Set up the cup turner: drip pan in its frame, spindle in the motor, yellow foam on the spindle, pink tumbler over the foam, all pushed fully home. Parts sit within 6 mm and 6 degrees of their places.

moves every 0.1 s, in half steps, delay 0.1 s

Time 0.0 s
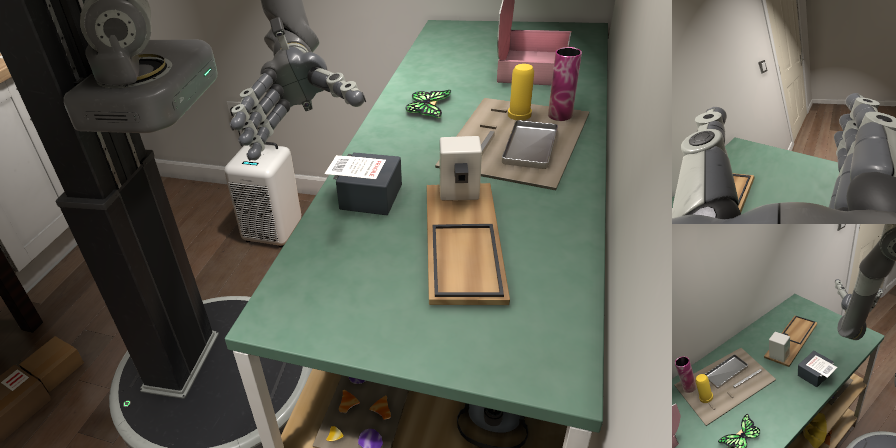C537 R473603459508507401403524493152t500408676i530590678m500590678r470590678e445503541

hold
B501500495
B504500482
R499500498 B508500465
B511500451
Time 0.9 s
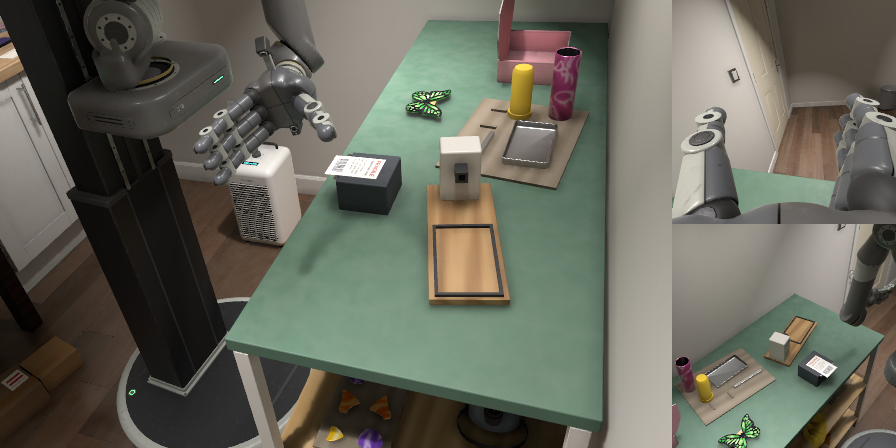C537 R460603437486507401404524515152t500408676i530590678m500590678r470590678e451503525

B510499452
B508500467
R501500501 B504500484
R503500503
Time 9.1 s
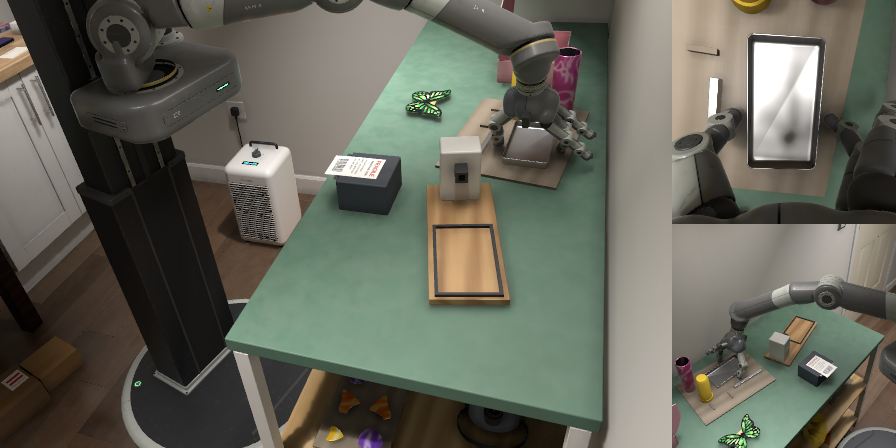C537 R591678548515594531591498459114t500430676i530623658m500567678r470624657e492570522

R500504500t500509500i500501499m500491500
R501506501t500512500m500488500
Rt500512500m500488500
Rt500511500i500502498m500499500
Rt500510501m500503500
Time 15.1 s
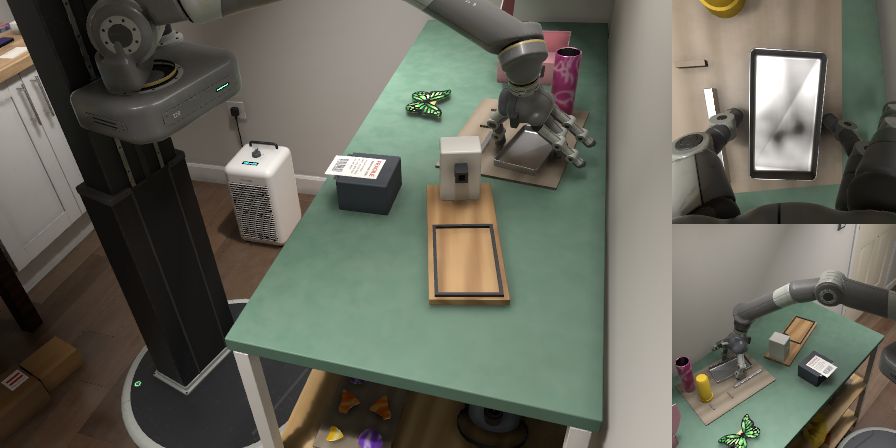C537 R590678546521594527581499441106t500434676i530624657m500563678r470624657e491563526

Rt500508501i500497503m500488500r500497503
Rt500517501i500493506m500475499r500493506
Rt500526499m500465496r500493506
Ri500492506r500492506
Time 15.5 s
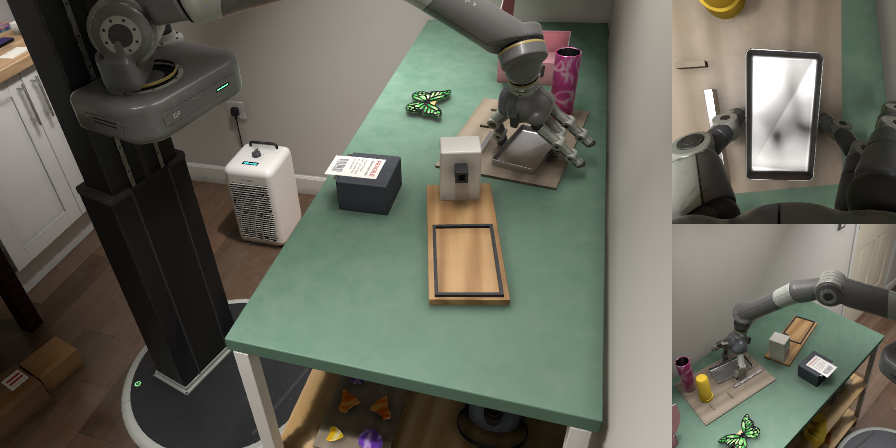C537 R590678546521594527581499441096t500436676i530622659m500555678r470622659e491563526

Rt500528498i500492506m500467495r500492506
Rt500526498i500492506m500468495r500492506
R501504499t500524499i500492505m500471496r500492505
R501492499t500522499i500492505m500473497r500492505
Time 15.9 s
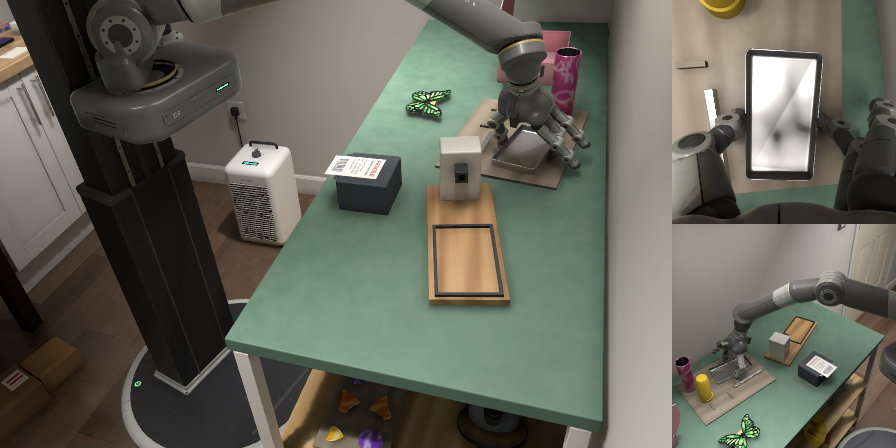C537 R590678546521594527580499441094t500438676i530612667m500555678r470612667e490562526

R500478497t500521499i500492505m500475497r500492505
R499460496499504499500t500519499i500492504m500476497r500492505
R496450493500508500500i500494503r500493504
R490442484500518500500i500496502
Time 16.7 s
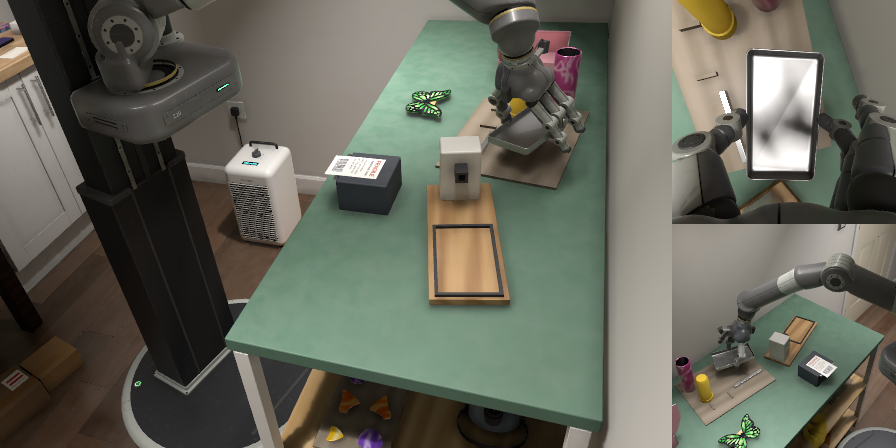C537 R587660541527594521566498425094t500440676i530596676m500557678r470599675e485543529

R481446463499534501500t500523499m500464495
R476446459499536501500t500524499m500463494r500498501
R474448456500536500500r500498501
R474450453500536500500m500463494
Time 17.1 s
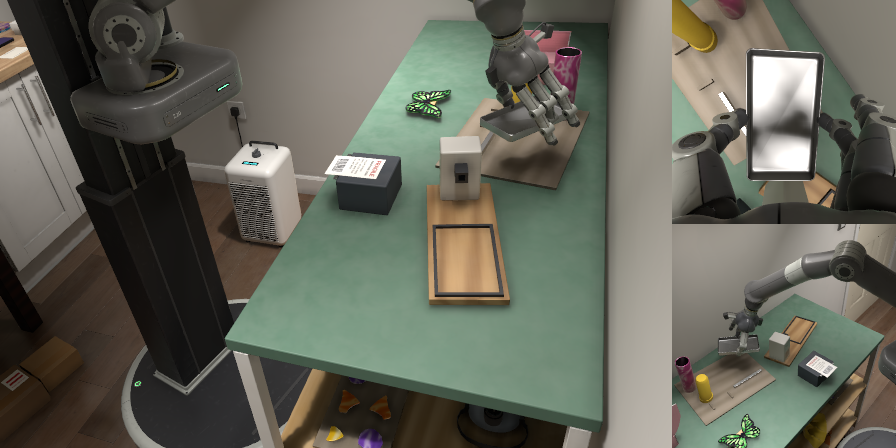C537 R583649532532594513543498410094t500440676i530595676m500557678r470596675e478530532

R472452452499536501500
R471454450499536501500
R471456450499534501500
R469458446499536501500
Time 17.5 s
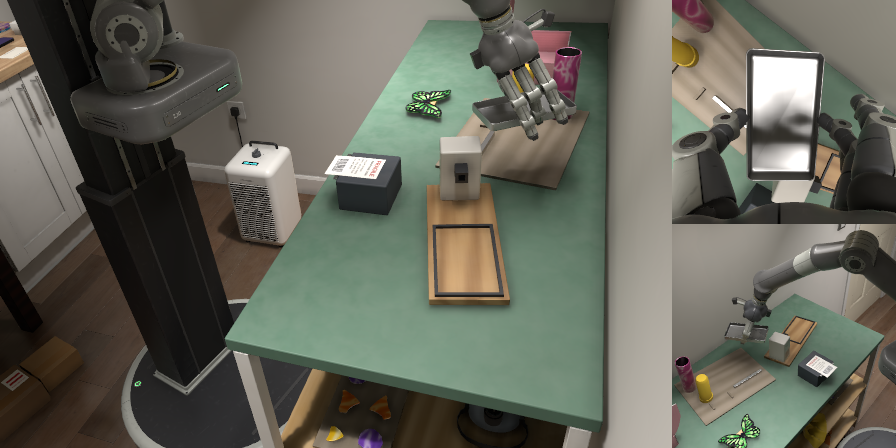C537 R577638522535594504516498401093t500440676i530595676m500557678r470595676e471521535

R468462445500536503500
R468468445499536501500
R468472442499536501500
R467474443500536500500
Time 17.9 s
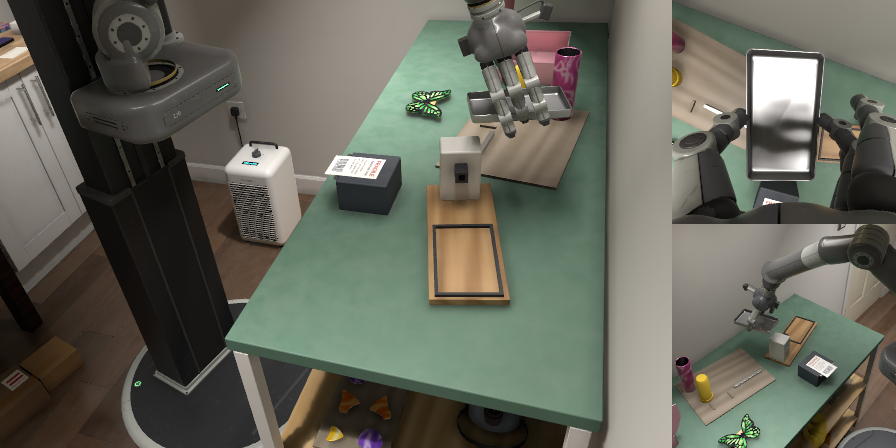C537 R570630509534594494488498401093t500440676i530595676m500556678r470595676e465515538

R465480442499536501500
R467486443499534501500e491492506
R468490445499534501500
R467496443500536500500
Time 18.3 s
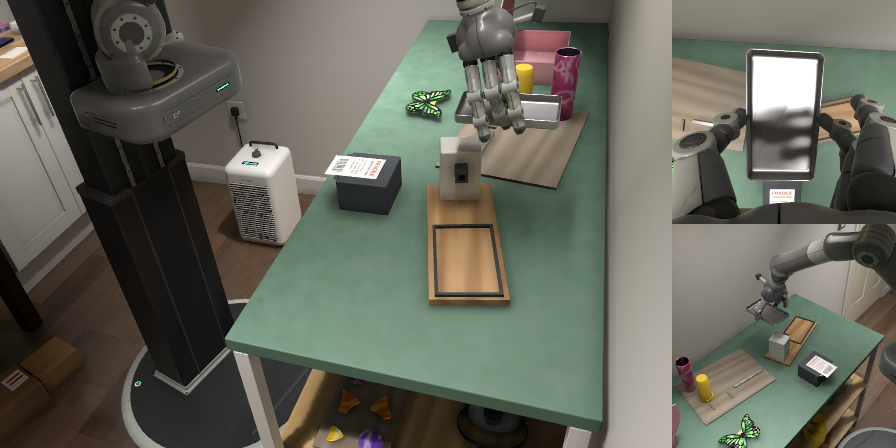C537 R562625496531594485462499408093t500440676i530595676m500556678r470595676e462512540

R465502445500536500500
R467506446499536501500
R468512447499536501500
R469518449499536501500
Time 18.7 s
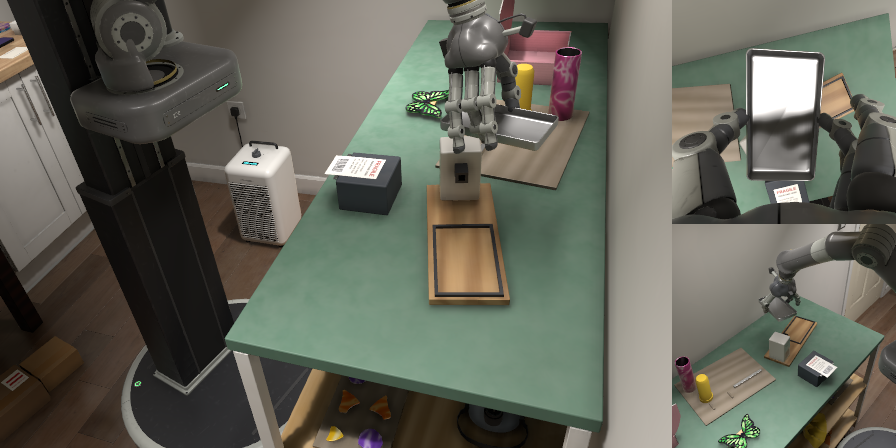C537 R555625483526594478437499422093t500440676i530595676m500556678r470595676e462512542

R469524452499536501500
R471530453500536500500
R472536454500536500500
R474542456497536500500
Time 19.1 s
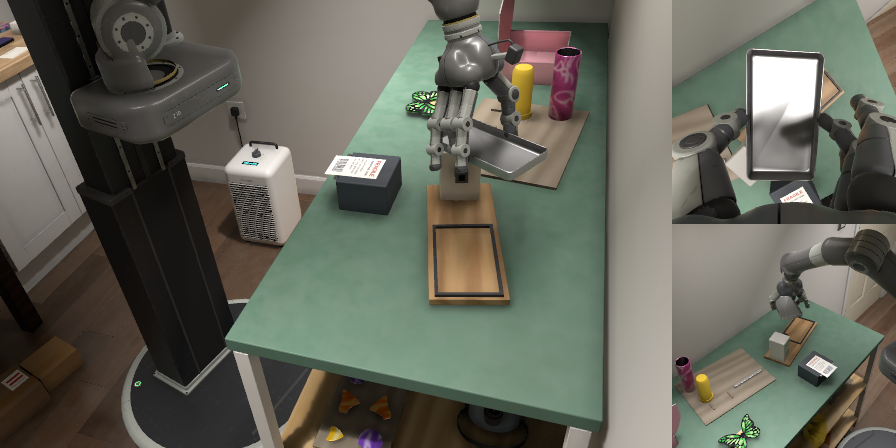C537 R548631473518594472418499442093t500440676i530595676m500556678r470595676e466517543

R475548460497536500500
R478554466500536500500
R480560469500536500500
R483566472500536500500
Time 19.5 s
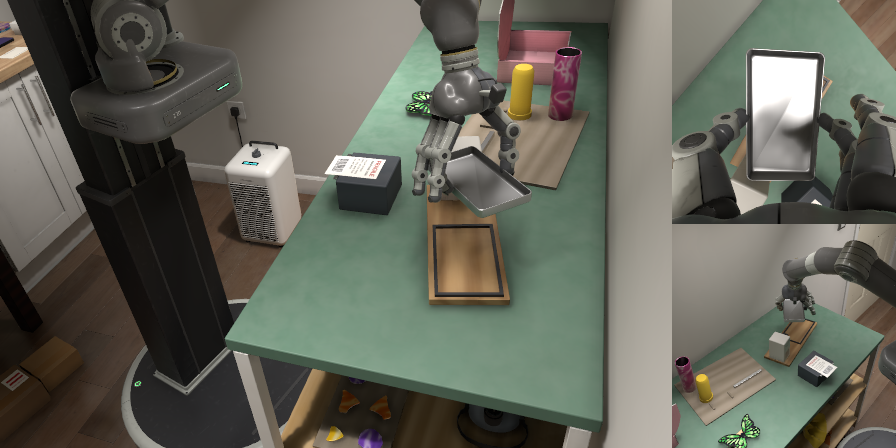C537 R542641463510594467405498468093t500440676i530595676m500556678r470595676e473526544

R485572476500536500500
R489576483500534500500
R492578486500532500500
R496570493499528499500
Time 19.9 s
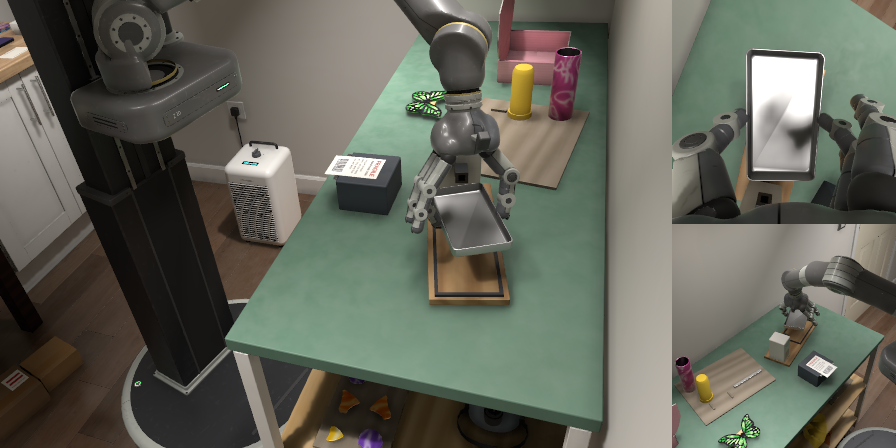C537 R539657458500594466400498495093t500440676i530595676m500556678r470595676e481541543

R497554497499520499500
R499528499500510500500
R499506499500504500500
R500498500
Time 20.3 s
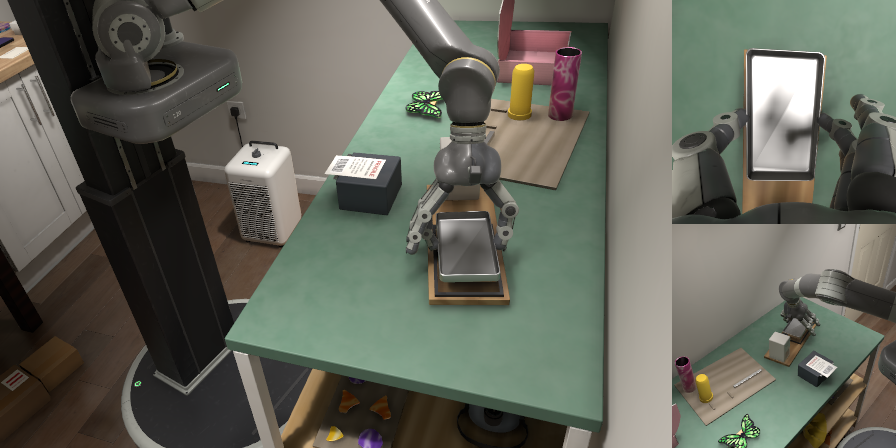C537 R538670457494594466401498511093t500440676i530595676m500556678r470595676e486551542

hold
hold
hold
R500510500
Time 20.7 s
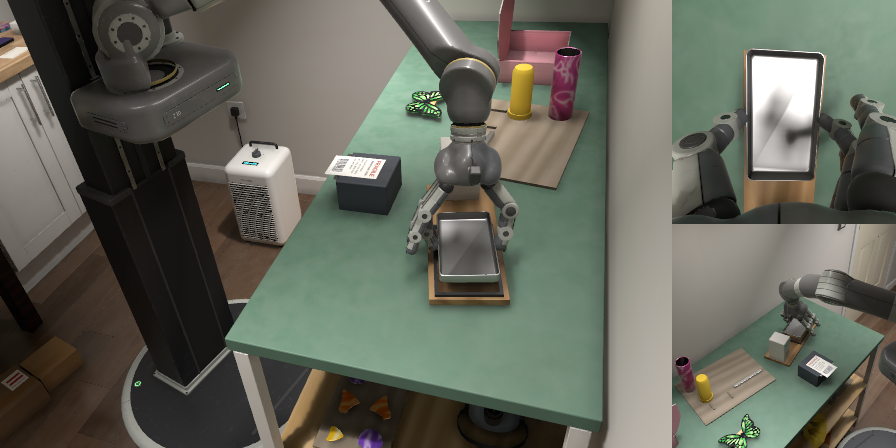C537 R538669457494594466401498512093t500440676i530595676m500556678r470595676e486551542

R501518499501500501500
R501518499
R501514499
R499512501
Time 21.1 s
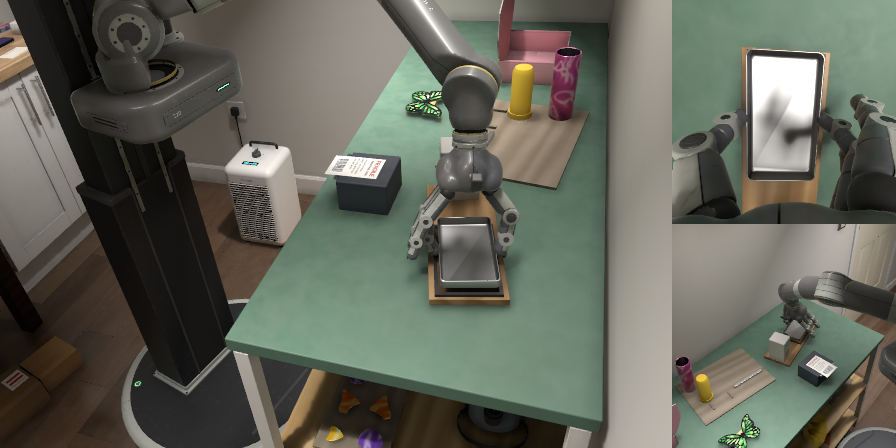C537 R539673457494594466401498512093t500440676i530595676m500556678r470595676e487554541

R499510501
R500506500
hold
R499502499
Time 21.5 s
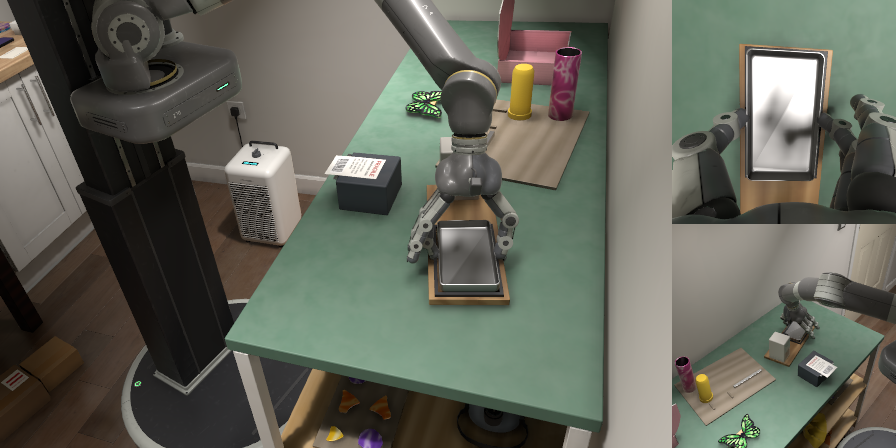C537 R539675457494594466401498512093t500440676i530595676m500556678r470595676e487555541

hold
Rt500518499m500472497
Rt500506500m500490500
Rt500499500m500501500
Rt500498500m500502500
R500502500t500497501m500503500
Rt500497501m500502500
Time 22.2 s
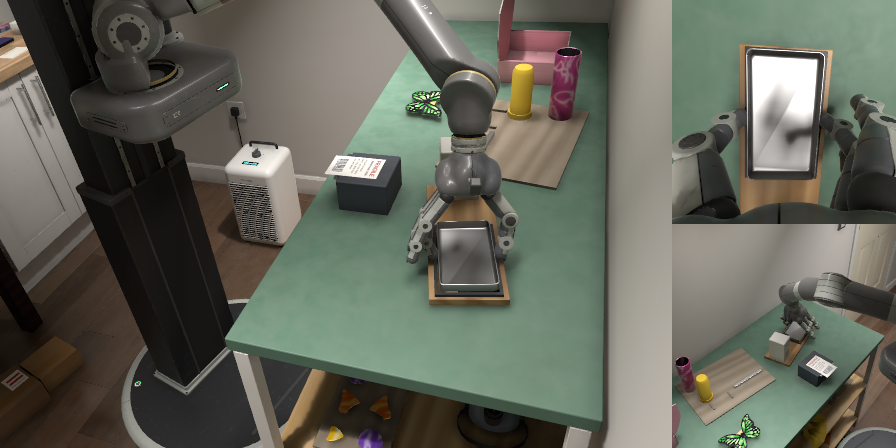C537 R538675457494594466401498512098t500438676i530595676m500559678r470595676e487555541

Rt500497501m500502500
hold
Rt500499500
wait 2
R500484500t500488499i500530481m500492500r500530481
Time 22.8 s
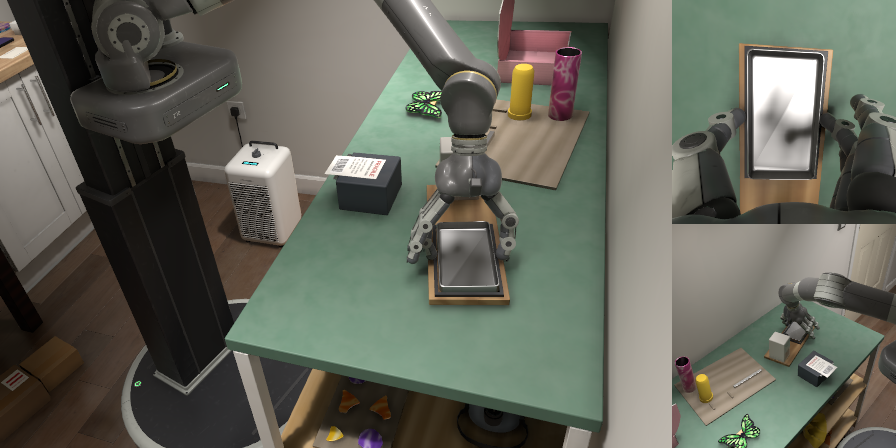C537 R539675457494594466401498512104t500434677i530595676m500561678r470595676e487555541

R500466500m500488500
R500454503500502500500m500488500
R503448509t500495500m500488496
R511436523503504500500t500496500m500488489
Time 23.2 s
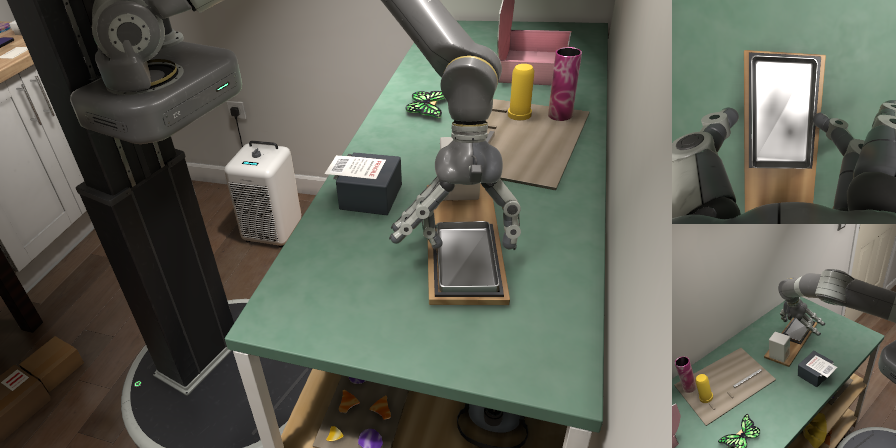C537 R539667457494594466401498513103t500424676i530623659m500550678r470623659e486551541

R517430540507506499500t500497500m500488484
R521430553507508499500m500489486
R523434561506510497500m500489492
R526440567506510497500m500489497
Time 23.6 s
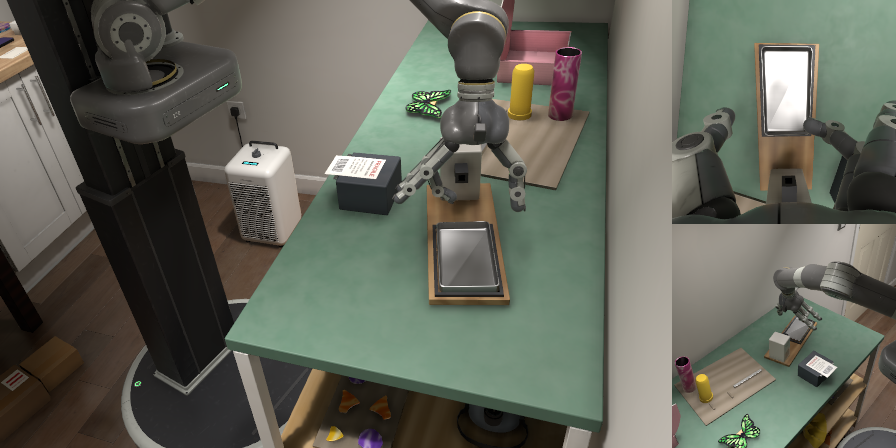C537 R543652467494595471402499517091t500420676i530624658m500534662r470624658e482542545

R526448572507508499500m500494499
R526454575507508499500m500495500
R526460578509508497500t500511501m500497499
R528468582509506497500t500524500i500498502m500489495r500498502
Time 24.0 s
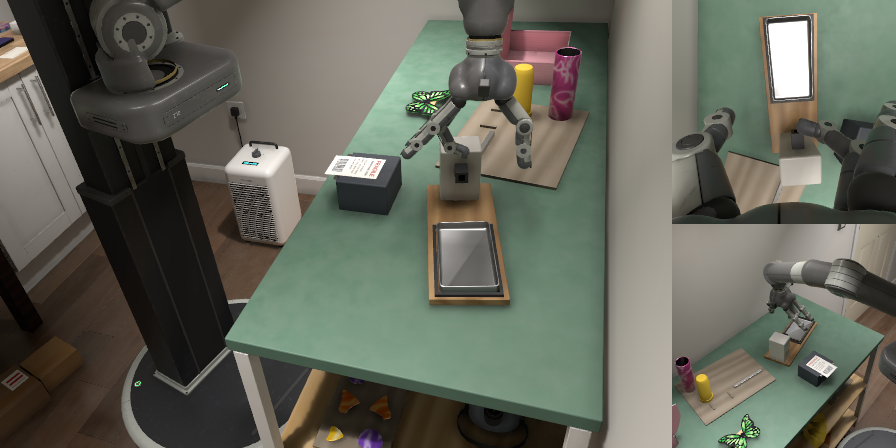C537 R548641483494597476403500524082t500420676i530624658m500525660r470624658e477536550

R528474585507508499500t500517500i500501499m500497500r500501499
R527484588507508499500t500519499
R527492588507508499500t500514499r500502498
R525502588509508497500
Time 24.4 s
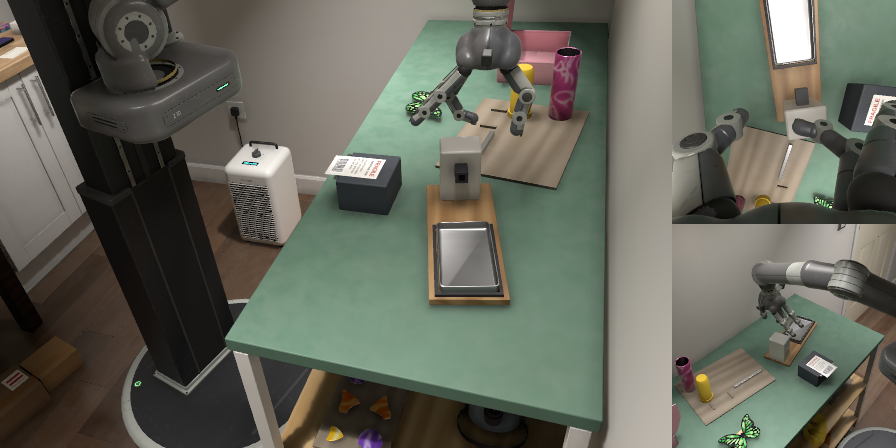C537 R554636503495598481405501530055t500442676i530623659m500521659r470624658e474534555

R523510586509508497500t500504500
R522520588507506499500t500498500
R520530586506506497500t500494500
R519538582507508496500t500492500
